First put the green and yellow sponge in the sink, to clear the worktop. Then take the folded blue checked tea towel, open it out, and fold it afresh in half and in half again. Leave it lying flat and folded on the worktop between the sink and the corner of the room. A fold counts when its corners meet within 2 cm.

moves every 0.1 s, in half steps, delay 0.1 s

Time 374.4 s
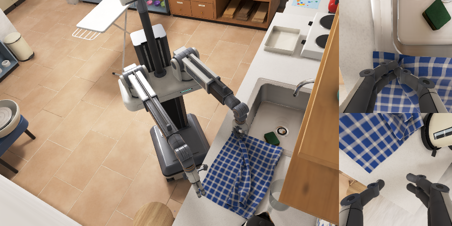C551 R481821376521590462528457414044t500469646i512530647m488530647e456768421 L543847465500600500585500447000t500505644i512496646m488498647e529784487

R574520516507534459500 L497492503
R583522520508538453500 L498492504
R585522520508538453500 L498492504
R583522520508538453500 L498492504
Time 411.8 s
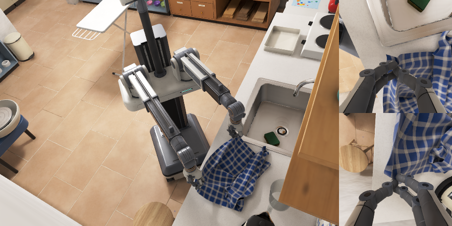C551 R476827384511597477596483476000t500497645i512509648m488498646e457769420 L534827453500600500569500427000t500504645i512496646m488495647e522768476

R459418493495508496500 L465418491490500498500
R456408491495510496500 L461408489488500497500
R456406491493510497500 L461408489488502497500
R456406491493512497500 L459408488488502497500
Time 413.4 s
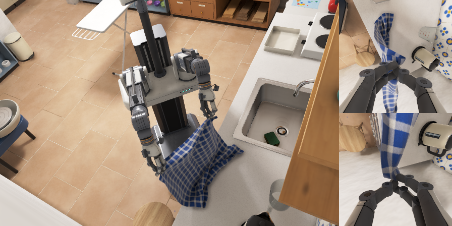C551 R438758376513584447583461460000t500497645i512509648m488498646e423717430 L501758442507587451564459436000t500503645i512496646m488495647e492719492

R438420496474510495500 L445422491461506498500
R438420496474510495500 L445422491461506498500
R435422497476510494500 L445422491463506499500
R435424499476510494500 L444424493463506499500
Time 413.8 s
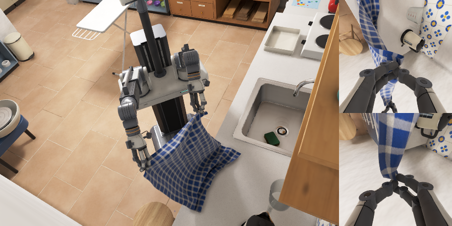C551 R425742374512573432579451462000t500497645i512509648m488498646e413710437 L489742439506571430561442447000t500503645i512497645m488496647e483714501

R431428502476510496500 L442428494462506501500
R427432507477510498500 L438434496464508508500
R424434508478510501500 L437436498466508513500t500483487i500513493m500516491
R423436511477512503500 L436440500468508518500m500512493
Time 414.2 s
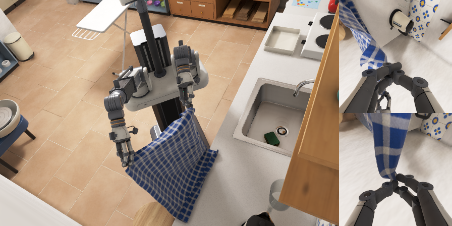C551 R409726373508559420574442465000t500497645i512509648m488498646e400703444 L475725436501548412561430462000t500492640i512504642m488506642e474713509

R422442513479512504500 L434446501470508519500t500484488i500513493m500513493
R425448515480510504500t500515492i500483493m500491495 L437450503470506517500t500514506i500492504m500491504
R433452514481510503500t500518489i500481491m500488493 L444456503474506515500
R449462512486508502500t500521488i500479490m500486492 L457464503479506513500i500493504
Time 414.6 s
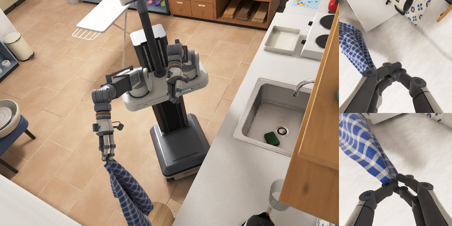C551 R393714375501547412573439469000t500497645i512509648m488498646e391700450 L462714436492528404568431474000t500493640i512502643m488503644e468714513

R464472508490506502500t500524485i500477488m500484490 L471474502485504509500
R480484504t500526483i500474487m500483489 L486486502491502505500t500511505i500493503m500492503
Rt500528481i500472485m500481488 L495494502t500512505
R501498503498500499500t500528480
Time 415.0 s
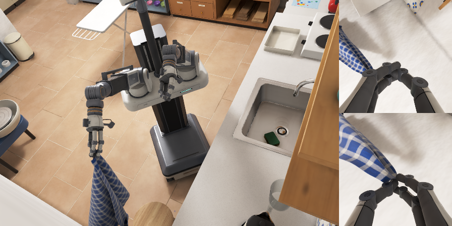C551 R386710376497542409572438470000t500497645i512509648m488497645e388699452 L457710436489519403571433478000t500495641i512502644m488503644e466715513

Li500492503m500491503
hold
R501496503 Lt500512504
Rt500528481 Lt500513505i500491504
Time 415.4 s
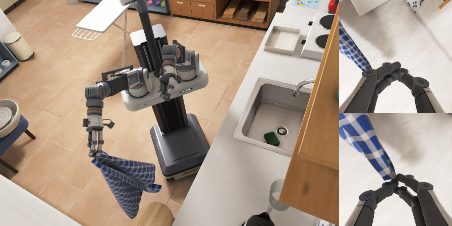C551 R386710376497541409572438470000t500498645i512509648m488496645e388700452 L456709436488519403571433478000t500495640i512503644m488503644e466715513

R503496503 Lt500513505i500490504m500490504
Lt500513505m500489504
hold
Lt500513505i500489505
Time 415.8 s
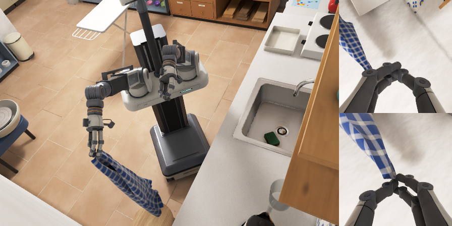C551 R387710376497541409572438470000t500498645i512509648m488496645e388699452 L457710436488519403571433478000t500496640i512503643m488504643e466715513

L501498503t500513505i500488505m500488505
Lt500514505
R501496503 L503498503t500512504
R505484502496500498500 L509510509506498501500t500517505i500482507m500481507
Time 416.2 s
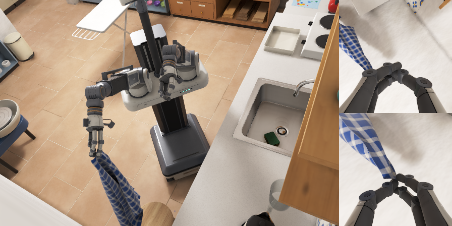C551 R387710376497541409572438470000t500498645i512509648m488496645e388699452 L457710436488519403571433478000t500497639i512504642m488505642e466715513

R512466503492500494500 L520524513513496499500t500530506i500474507m500471507
R521444507487500490500 L534544522524494500500t500536505i500460507m500457506
R527428508482498486500 L544562529533492499500t500541505i500461507m500457507
R530416507479498484500 L549572533538490499500
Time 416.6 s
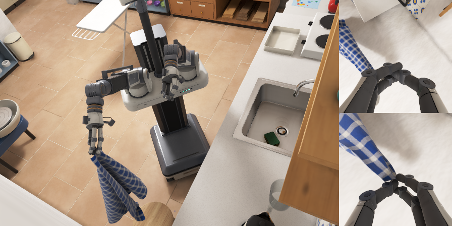C551 R389704376499537407570434473000t500498645i512509648m488496645e389697453 L460715438491528404571435474000t500504638i512500642m488500642e468715514

R530414507479498484500 L551574534538488499500t500517501i500482500m500484500
R532418506479500484500 L551572534538488497500t500506500i500491499m500494499
R534420507477500483500 L551572534538490497500t500501501i500495499m500498499
R538428508477498483500 L551572534538490499500i500499499m500501499
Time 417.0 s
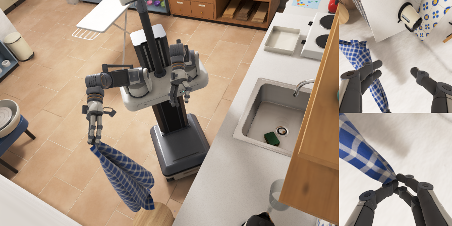C551 R395687377503523403562423484000t500498645i512509648m488496645e392689456 L471731444498552414573443464060t500540644i512464648m488462648e472717515

R542434510479498484500 L551574534539488500500t500498501i500501500
R552442512482496486500 L549572533539486502500
R562448513486492487500 L546570534536484503500t500498501i500501500m500501500
R576456516491488491500 L544566533532482506500i500501500
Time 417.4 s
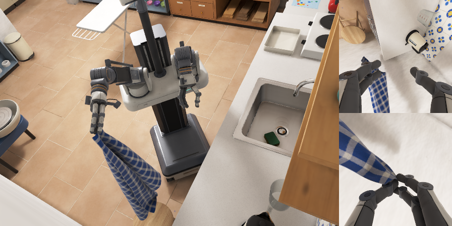C551 R406672379507507401551414498000t500498645i512509648m488496645e400684458 L483749452504575434578456455058t500538645i512463647m488463647e479720512

R585462520496484494500 L540562533529478509500
R591474523500482496500 L539558531526476510500i500501499
R592486524499482497500 L537554530524478511500
R595494523499482497500 L535552529522478510500t500499500i500501499m500501499
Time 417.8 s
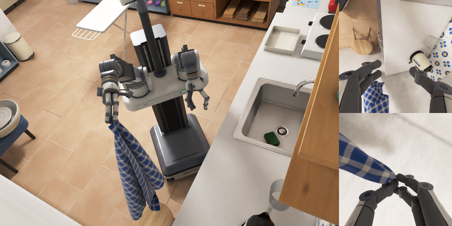C551 R424665383518504402547412505000t500498645i512509648m488496645e410680460 L491762459508587451586469460056t500537645i512464647m488464647e484725509

R597496524501484498500 L533552530523478508500i500501500
R597496524502484496500 L533552530525478509500
R594496525502482496500 L533552528524478511500
R593496526499482497500 L533554528522478510500
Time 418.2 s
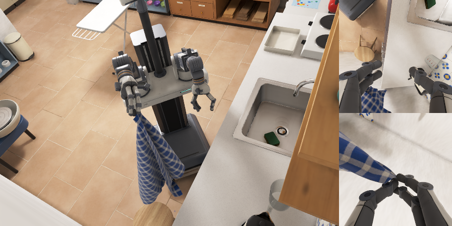C551 R444665387529504404545411510000t500498645i512509648m488496645e421680463 L498774465508594467594481470054t500536645i512465647m488465646e489731506

R593498528499482497500 L533554530522480510500
R593498533501482498500 L532552527522480510500
R592498534502484496500 L529550524520478509500
R590500538502484496500 L524546520516476507500
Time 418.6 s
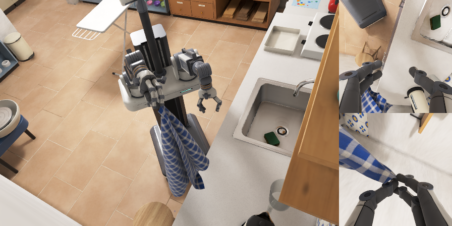C551 R463665393541504409542410515000t500498645i512509648m488496645e432680466 L505786471505598483598492482054t500536645i512465647m488465646e496738503

R589502542503482499500 L519540515511474505500
R584502546504482500500 L517534512507472503500
R583502550504484500500 L517534512505472502500
R582502552503484499500 L515534511505474502500
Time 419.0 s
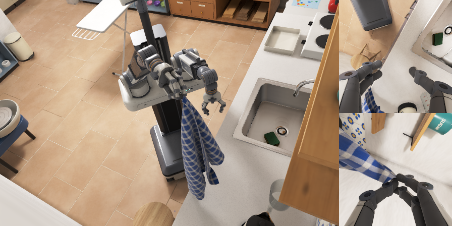C551 R482666402551506414539409517000t500498645i512509648m488496645e442680470 L509794474503600491600497501054t500536645i512465647m488465646e500744502

R581504554503484499500 L515534511505474502500
R581504554503482499500 L515534511505474504500
R581504554504482500500 L515534511506472505500
R576504549504484500500 L513532510505474502500
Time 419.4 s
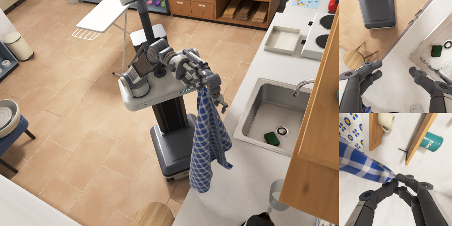C551 R499667413561507421536409520000t500498645i512509648m488496645e452680476 L512802476502600496598499519054t500536645i512465647m488465646e503750501

R569504546503486499500 L512530508505478502500
R554502537503488499500 L510524507504482502500
R540500529503492499500 L506516505504486502500
R521498516 L503508503
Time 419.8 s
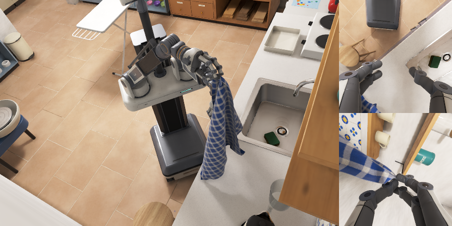C551 R512669421567509426535408520000t500498645i512509648m488496645e458680479 L515808477500600499594500533054t500536645i512465647m488465646e505754500

R507498508500498500500
L499498502
hold
hold
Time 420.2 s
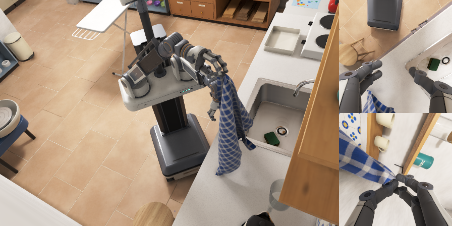C551 R515669422568509427534408520000t500498645i512509648m488496645e460680480 L515809478500600500593500536054t500536645i512465647m488465646e505755500

hold
hold
R495498502 L496496500
hold
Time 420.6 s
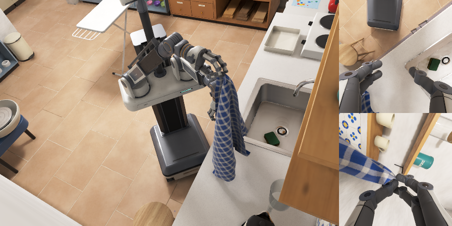C551 R515669422568509427534408520000t500498645i512509648m488496645e460680480 L515809478500600500593500536054t500536645i512465647m488465646e505755500

hold
L499498502
hold
hold
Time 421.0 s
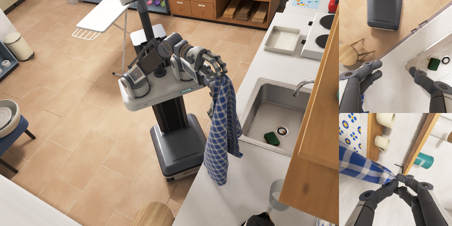C551 R514669422568509427534408520000t500498645i512509648m488496645e460680480 L515809478500600500593500536054t500536645i512465647m488465646e505754500

hold
hold
hold
hold
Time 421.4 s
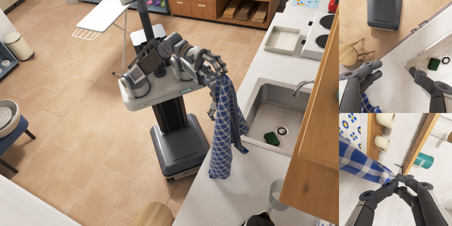C551 R514669422568509427534408520000t500498645i512509648m488496645e460680480 L515809478500600500593500536054t500536645i512465647m488465646e505754500

hold
hold
hold
hold
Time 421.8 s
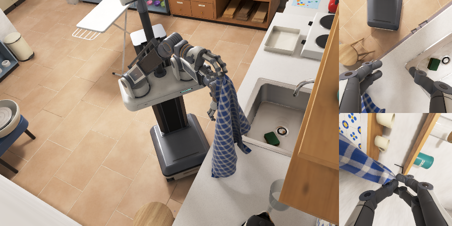C551 R514669422568509427534408520000t500498645i512509648m488496645e460680480 L515809478500600500593500536054t500536645i512465647m488465646e505754500

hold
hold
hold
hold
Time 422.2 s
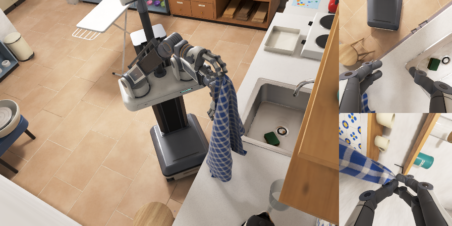C551 R514669422568509427534408520000t500498645i512509648m488496645e460680480 L515809478500600500593500536054t500536645i512465647m488465646e505754500

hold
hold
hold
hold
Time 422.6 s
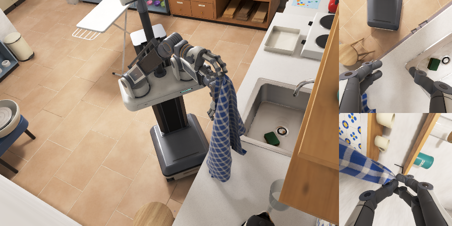C551 R514669422568509427534408520000t500498645i512509648m488496645e460680480 L515809478500600500593500536054t500536645i512465647m488465646e505754500

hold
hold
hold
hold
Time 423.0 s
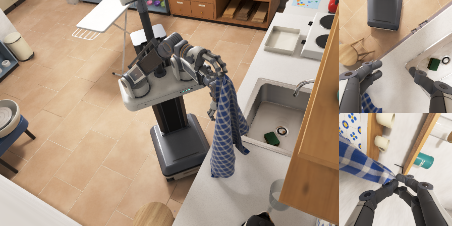C551 R514669422568509427534408520000t500498645i512509648m488496645e460680480 L515809478500600500593500536054t500536645i512465647m488465646e505754500

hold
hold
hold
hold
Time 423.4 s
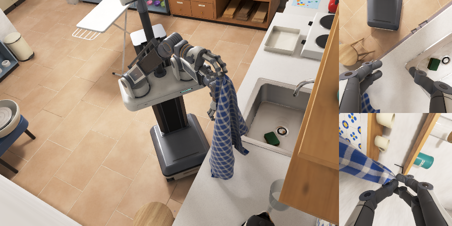C551 R514669422568509427534408520000t500498645i512509648m488496645e460680480 L515809478500600500593500536054t500536645i512465647m488465646e505754500

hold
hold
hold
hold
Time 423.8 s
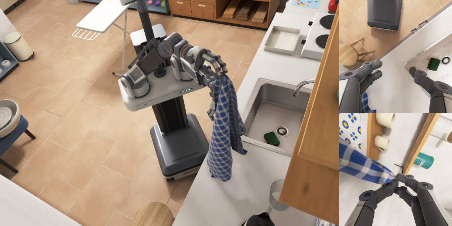C551 R514669422568509427534408520000t500498645i512509648m488496645e460680480 L515809478500600500593500536054t500536645i512465647m488465646e505754500

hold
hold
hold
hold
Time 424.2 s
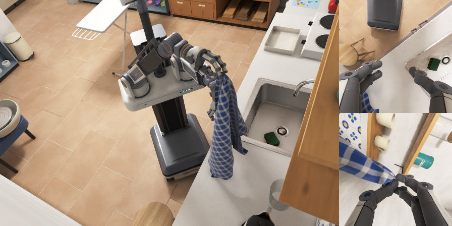C551 R514669422568509427534408520000t500498645i512509648m488496645e460680480 L515809478500600500593500536054t500536645i512465647m488465646e505754500

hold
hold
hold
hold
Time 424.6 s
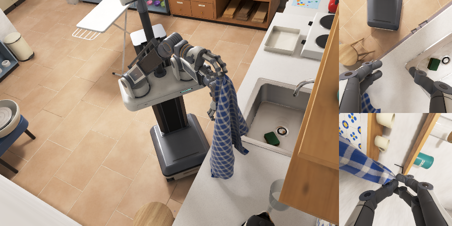C551 R514669422568509427534408520000t500498645i512509648m488496645e460680480 L515809478500600500593500536054t500536645i512465647m488465646e505754500

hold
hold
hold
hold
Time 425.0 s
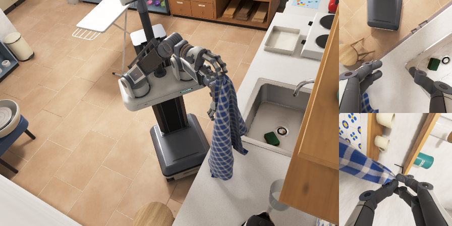C551 R514669422568509427534408520000t500498645i512509648m488496645e460680480 L515809478500600500593500536054t500536645i512465647m488465646e505754500

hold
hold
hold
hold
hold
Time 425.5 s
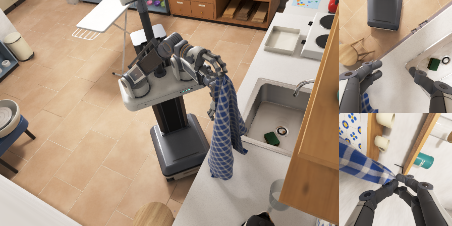C551 R514669422568509427534408520000t500498645i512509648m488496645e460680480 L515809478500600500593500536054t500536645i512465647m488465646e505754500

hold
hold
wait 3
R505504502 L492502488500496500500
R514510504 L485508474500492500500
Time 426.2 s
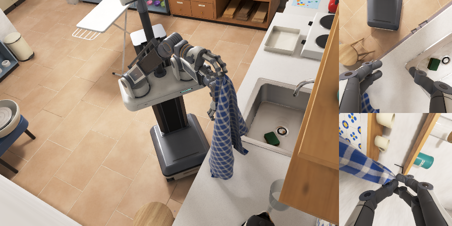C551 R515669422568509427534408520000t500498645i512509648m488496645e460681480 L515809478500600500593500536054t500536645i512465647m488465646e505755499

R524520504 L477514454500486500500
R531528503 L473518442500484500500
R536530503 L470520434497482501500
R538530504 L470520434497482501500
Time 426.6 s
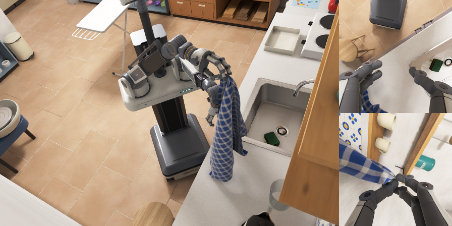C551 R519673423568509427534408520000t500498645i512509648m488496645e464684480 L511812469500600501590500544054t500536645i512465647m488465646e502757492

R540534505 L470520439498482499500
R541536505 L472518444500484500500
R549542504 L475514449500486500500
R553546504 L477512454499488502500
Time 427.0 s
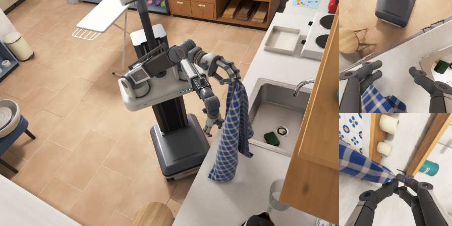C551 R528681423568509427534408520000t500498645i512509648m488496645e471690480 L505817456500600500584500554054t500536645i512465647m488465646e499760480

R556548503 L479512458497488501500
R556548503 L479514458498488499500
R556548503t500526483i500474487m500484490 L479514458498488499500
R554548502t500521488i500479490m500488493 L479512458500488500500
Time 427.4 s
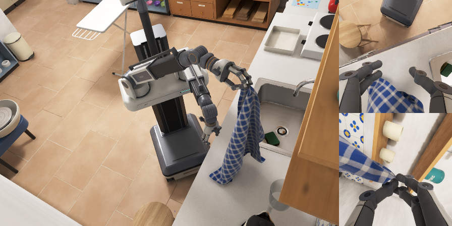C551 R539691423568509427534408520000t500498645i512509648m488496645e481699480 L501820447500600500579500562054t500536645i512465647m488465646e495762471

R551544503t500515492i500483493m500493496 L480510461500490500500
R544538504t500514493i500485493m500494496 L482510466500490500500
R533530504m500493496 L485506474498492499500
R524518504t500517491i500482492m500490494 L488504482497494501500
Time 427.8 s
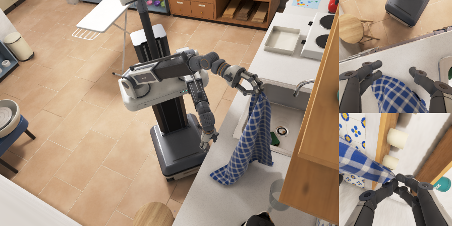C551 R551702424568509427534408520000t500497645i512509648m488498646e492709480 L497823437500600501573500568054t500536645i512465647m488465646e492765462

R512510503t500515492i500483493m500491495
Rt500518489i500481491m500488493 L498498499
Rt500521487i500479489m500486492 L499496502500500500500
Rt500523485i500477488m500484491
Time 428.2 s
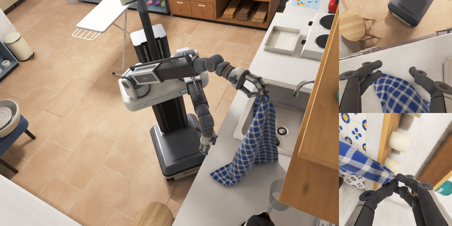C551 R554704424568509427534408520000t500497645i512509648m488498645e493710480 L496824435500600500572500570054t500536645i512465647m488465646e492765461

Rt500526483i500475486m500483489
R499496502t500528481i500472485m500481488
hold
R499494502
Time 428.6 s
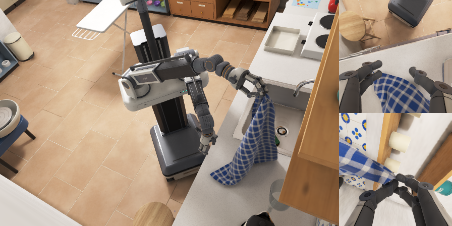C551 R554704424568509428534408520000t500498645i512509648m488496645e493710480 L496824435500600500572500570054t500536645i512465647m488465646e492765461

L497498501
R498496504
hold
hold
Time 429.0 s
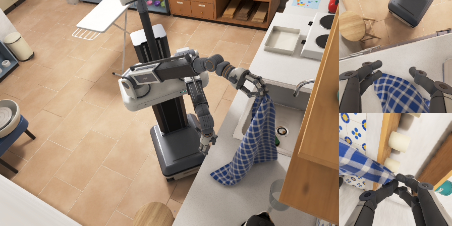C551 R554704424568509427534408520000t500498645i512509648m488496645e493710480 L496824435500600500572500570054t500536645i512465647m488465646e492765461

hold
L506506487500502500500
L513518471500506500500
L520532450500510500500
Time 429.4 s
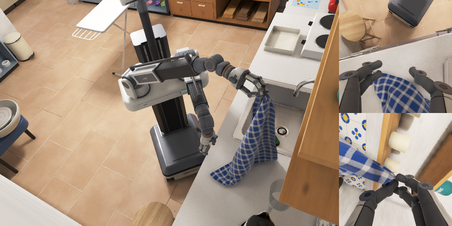C551 R554704424568509428534408520000t500498645i512509648m488496645e494710480 L496824435500600500572500569054t500536645i512465647m488465646e492765460

L526540437500512500500
L530544428500512500500
L530544428498514499500
L527540435498512499500
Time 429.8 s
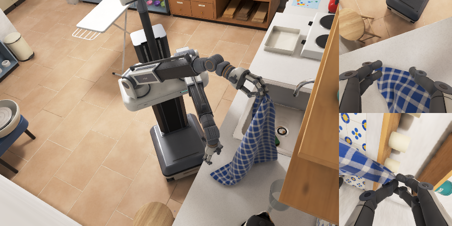C551 R554704424568509428534408520000t500498645i512509648m488496645e493710480 L501833422499600500577500564054t500536645i512465647m488465646e497772447

L523536443498510499500
L518528455498508499500
L512518468500506500500
L507506485500504500500
